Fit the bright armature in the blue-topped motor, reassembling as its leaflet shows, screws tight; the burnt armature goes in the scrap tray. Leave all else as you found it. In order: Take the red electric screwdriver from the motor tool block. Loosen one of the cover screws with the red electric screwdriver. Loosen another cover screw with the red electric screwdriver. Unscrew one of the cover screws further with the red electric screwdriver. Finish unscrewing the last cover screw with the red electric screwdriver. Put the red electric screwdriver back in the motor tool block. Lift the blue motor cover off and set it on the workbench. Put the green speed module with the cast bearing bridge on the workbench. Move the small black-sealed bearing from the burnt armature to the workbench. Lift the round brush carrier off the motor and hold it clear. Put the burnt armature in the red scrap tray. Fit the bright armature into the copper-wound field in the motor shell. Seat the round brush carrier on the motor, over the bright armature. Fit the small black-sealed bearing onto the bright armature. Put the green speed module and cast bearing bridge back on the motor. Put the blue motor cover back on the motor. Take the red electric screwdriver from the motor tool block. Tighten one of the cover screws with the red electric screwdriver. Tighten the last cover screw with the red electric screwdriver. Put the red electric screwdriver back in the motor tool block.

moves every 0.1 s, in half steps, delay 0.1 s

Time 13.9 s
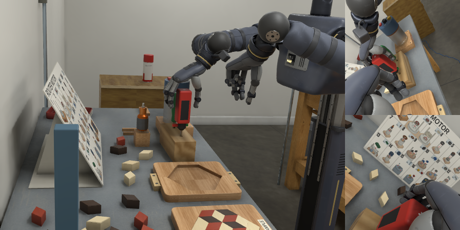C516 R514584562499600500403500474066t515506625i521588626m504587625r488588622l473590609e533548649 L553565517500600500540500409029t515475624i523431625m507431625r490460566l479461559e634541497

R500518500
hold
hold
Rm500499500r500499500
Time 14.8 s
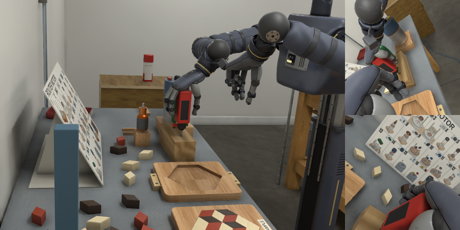C516 R514590562499600500403499474059t515509625i521584626m504582625r488583622l474583611e533550649 L553565517500600500540500409029t515475624i523431625m507431625r490460566l479461559e634541497

Rt500504500i500495500m500495500r500495500l499506498
Rt500504500i500495500m500495500r500495500l499508498
Rt500504500i500495500m500495500r500495500
Rt500504500i500494500m500495500r500495500
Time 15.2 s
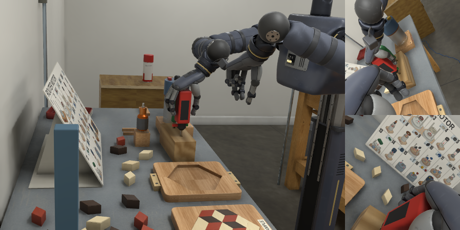C516 R514590562499600500403499474049t515513625i521579626m504577625r488578622l473584611e533550649 L553565517500600500540500409029t515475624i523431625m507431625r490460566l479461559e634541497

Rt500499500i500494500m500498500r500495500
Ri500494500m500500499r500495500
Rt500510499i500495499m500497499r500495500
R502500502t502528494i500488497m500493498r500497499l500499500
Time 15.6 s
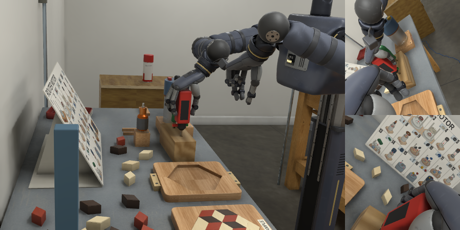C516 R514590562499600500403499474043t515516625i521573626m504574626r488572622l472590609e533550649 L553565517500600500540500409029t515475624i523431625m507431625r490460566l479461559e634541497

Rt503541486i499480494m500489497r500495498l500498501
Rt503535488m500489497r501493498
Ri499478494m500487497r501494499l500498501
R500486500l500499500 L494498512504500500500
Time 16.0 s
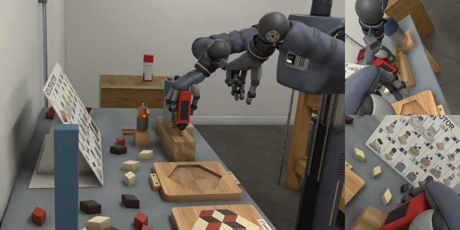C516 R514590562499600500403499474036t516522624i520572626m504572625r487571621l472589609e533550650 L553565517500600500540500409029t515475624i523431625m507431625r490460566l479461559e633541497

R500466500t502535487 L483496528508500500500
R500440498t502537486i500476493m501487496r501494498l500501500 L469492551514500498500
R500418500t502539484i500475492 L458486573522500498500
R500402502 L450484587526498499500
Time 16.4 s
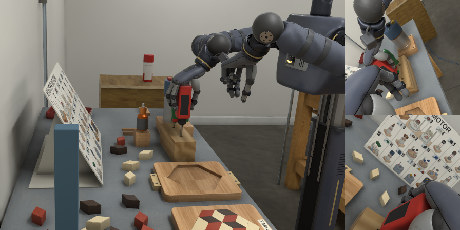C516 R514586562499600500403500474036t517521624i520572626m503572625r487570622l473585610e533547649 L550565521500600504540504409029t515475624i523431625m507431625r490460566l479461559e630542498

R500396504e498440492 L446486591528498499500e448510521
R500396518e494440506 L446486591528498499500
R497398536500498500500 L446486591528498499500
R495402554500496500500e485416550 L446486593528498499500
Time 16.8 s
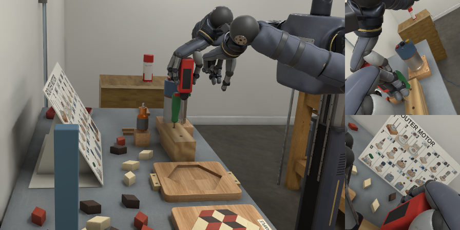C516 R514565563499600500403499474035t517521624i521572626m504572625r488570622l472587610e532536648 L539561541502597524541521411029t515475624i523431625m507431625r490460566l479461559e618545503

R495406564500494500500t501539485m500486495e486392570 L446486595528498499500
R494416578500494498500e490414578 L446486595528498499500
R496432588500492498500e488458584 L446486593528500499500
R492450598500492500500e488484592 L446488591528498499500
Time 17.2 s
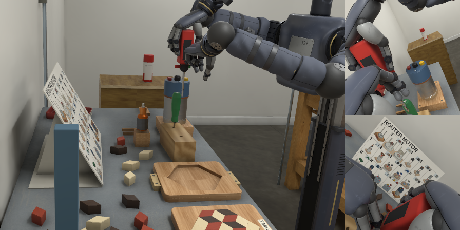C516 R513543577500600500404500471035t517521624i521572626m504571625r488570621l472587610e529518662 L525558565503588546543541420029t515475624i523431625m507431625r490460566l479461559e605549511

R490466606500492500500e492494600 L444488593528498499500
R492476610502492498500 L446488593528498499500
R492476610502490498500 L446486593528498499500
R492478608500490498500t500539485 L448488591528498499500e451516567
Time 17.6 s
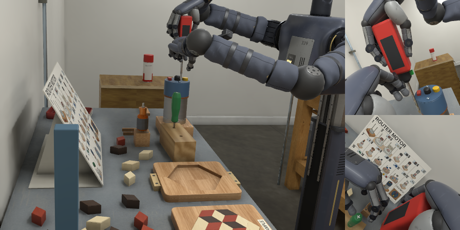C516 R511534599500600500406500465035t517521624i521572626m503571625r488570621l472587610e527516684 L513555586505577564545556430029t515475624i523431625m507431625r490460566l479461559e593554523

R494478606500492500500 L450488589526498499500e454512569
R494480598502492500500 L454490579524498499500e461510567
R494480586502492500500 L461492567520498498500
R495490566 L471494551516498500500
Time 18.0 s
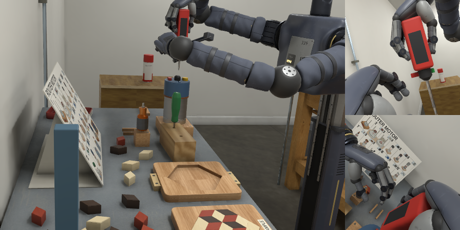C516 R510530622500600500409500458035t516521624i521572626m503572625r488570621l472587610e531519705 L502551605505562578546568443029t515475624i523431625m507431625r490460566l479461559e583556538

R497504546500496498500 L479496536512498500500
R499516526 L488496518
R502524510
R502520500502500500500
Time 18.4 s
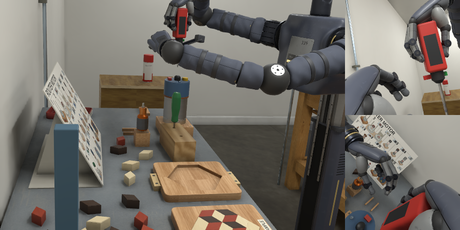C516 R509531634501600500411500455035t516521624i521572626m503572625r488570621l472587610e534522716 L496550614505555583547572449029t515475624i523431625m507431625r490460566l479461559e579557547

hold
Rt499539485m501486495 L502500500502500500500
hold
hold
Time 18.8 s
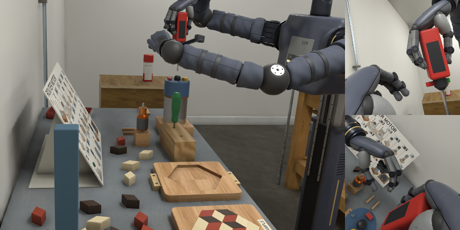C516 R509534634501600500411501455035t516521624i521572626m504572625r488570621l472587610e534523716 L496550614505555584547573450029t515475624i523431625m507431625r490460566l479461559e579557547

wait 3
L502498500
hold
hold
L502498502
L504500514
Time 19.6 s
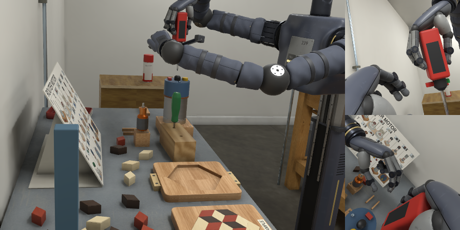C516 R509534634501600500411501455036t515521624i521572626m504572625r488570621l472587610e534523716 L496550614505554584547573450029t515475624i523431625m507431625r490460566l479461559e579557548

L507502530
L509502542498502500500
L509502546
L509502538
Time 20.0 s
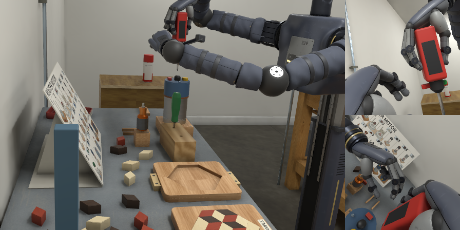C516 R509534634501600500411501455036t515521624i521572626m504572625r488570621l472587610e534523716 L498550620505555583547572449029t515475624i523431625m507431625r490460566l479461559e579558549

L513502526
L518500516
L520498510e508506486
L520498508e508504484
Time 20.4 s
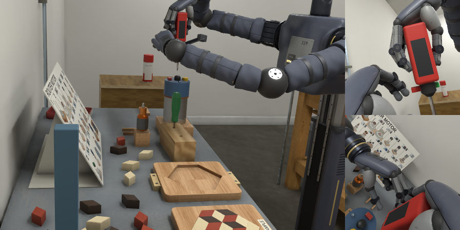C516 R509534634501600500411501455036t515521624i521572626m504572625r488570621l472587610e534523716 L500551626506555583547572449029t515475624i523431625m507431625r490460566l479461559e579561550

L520498508
L514500508i501500500
L506500502
hold
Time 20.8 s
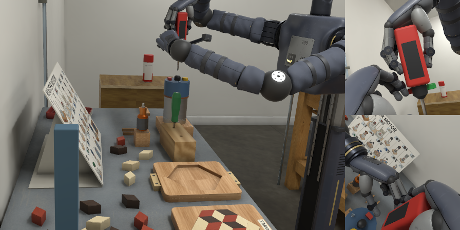C516 R509534634501600501411501455036t514521624i521571626m504572625r488570621l472587610e534523716 L504550628505555583547572449030t515475624i523431625m507431625r490460566l479461559e581562547

Rt502539485i499477493r500495499
hold
hold
L488500494
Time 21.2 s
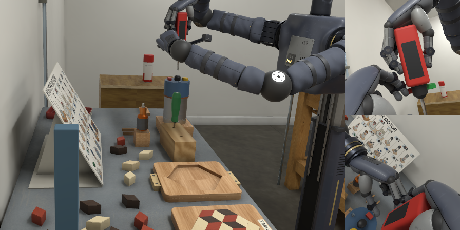C516 R509534634501600501411501455036t514521624i520571626m504572625r487570622l472587610e534523716 L504551628505555583547572449030t515475624i523430625m507431625r490460566l479461559e581562547

L476500481
R500498500500500502500 L479498464
L489500450
L499504444488502502500
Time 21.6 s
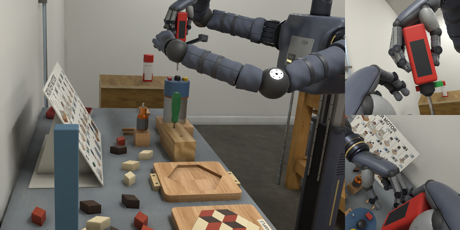C516 R509534634501600500411501455036t514521624i520572626m504572625r487570622l472587610e534523716 L500551626506555583547572449030t515475624i524431625m507431625r490460566l479461559e579560549

L507506446476502503500
L511510456470500503500
R500498502500502500500 L515512470468500501500e507466464
R500502502498510500500 L517512476468502501500e509462466
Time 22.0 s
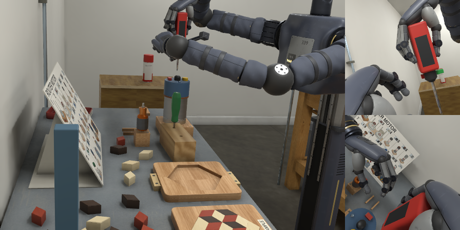C516 R509534634500600500411500455036t514521624i520572626m504572625r487570622l472587610e534523716 L501553613505567574545565439030t515475624i524431625m507431625r490460566l479461559e581556542

R500506500498518502500 L517512476466502503500
R500508500498522504500 L517514474466502503500
R500510500498524504500 L519514474466502503500
R500508500498522504500 L519514476464500503500
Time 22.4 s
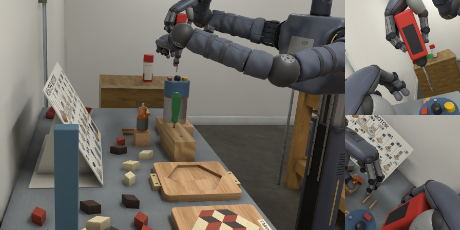C516 R508535634499600499407499464036t514521624i520572626m504572625r487570622l472587610e534523716 L504556608505581558544550426030t515475624i524431625m507431625r490460566l479461559e582548536

R498506500498516502500 L516514478464500503500
R500502500500510502500 L517514476466502503500
L517514476466502503500
R502496500500500500500 L517514476466502503500
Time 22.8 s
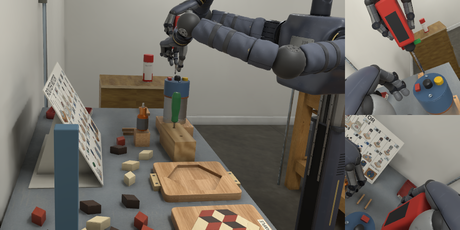C516 R508537634497600498403497478036t514521624i520572626m504572625r487570622l472587610e533523714 L507560601503594534542530415030t515475624i524431625m507431625r490460566l479461559e584541532

L516512478470500503500
L514512482474500501500e504470492
L510510486478502502500
L508506490484502502500
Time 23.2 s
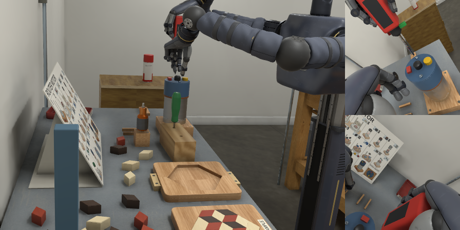C516 R508537634497600498402496479036t514521624i520572626m504572625r487570622l472587610e533523714 L511564595501600509541508409030t515475624i524431625m507431625r490460566l479461559e585534530

L506506492490500500500
L502502496494500500500
hold
hold
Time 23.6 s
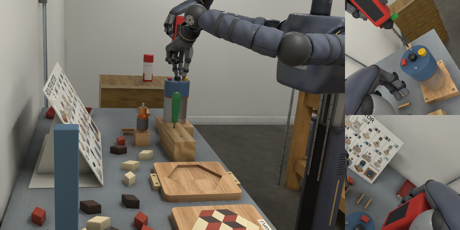C516 R508537634497600498402496478036t514521624i520572626m504572625r487570622l472587610e533523715 L512565593500600500541500409030t515475624i524431625m507431625r490460566l479461559e585532529

L502498500
hold
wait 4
R504500498
R506506498
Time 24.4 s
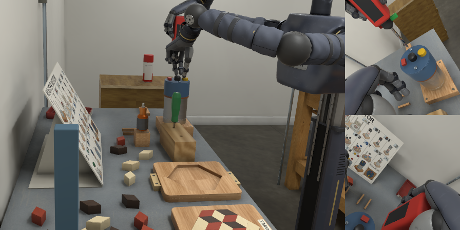C516 R508537634497600498402496478036t514521624i520572626m504572625r487570622l472587610e533523715 L512565593500600500540500409030t515475624i524431625m507431625r490460566l479461559e585532530

R504510498
R502510500
R500508500t503539485m501485494r501494499
R500508500
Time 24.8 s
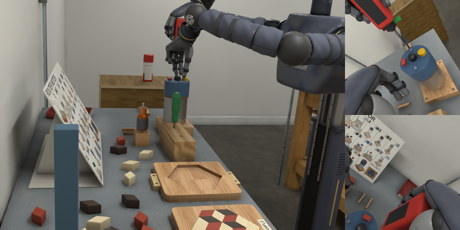C516 R508540634497600498402496478036t515521624i520572626m504572625r487570622l472587610e533524715 L512565593500600500540500409030t515475624i524431625m507431625r490460566l479461559e585532530

R502506500
R502504500
R502506500
R500508500
